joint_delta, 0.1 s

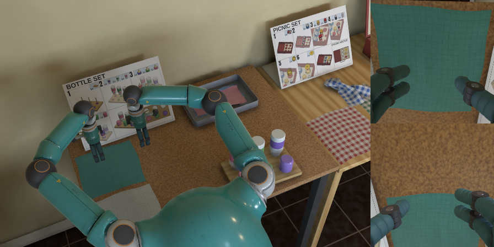R joints 128 36 -82 69 -76 91 65, 572 -1 118, 0 -1 -100, -100 7 0, 54, tips 0 -36 145, 12 35 147, -12 35 147. L joints 130 61 -95 83 -70 85 42, 584 183 118, 0 0 -100, 100 -7 0, 54, tips 0 36 145, 12 -35 147, -12 -35 147. Torso joints 374. Base. Camera -561 267 1405, 63 -26 -73, -43 -90 -6

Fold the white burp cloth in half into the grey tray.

R499501500501500500499501t500500500i500500500m500500500 L500498500499500500501500t500500500i500500500m500500500 B500523500
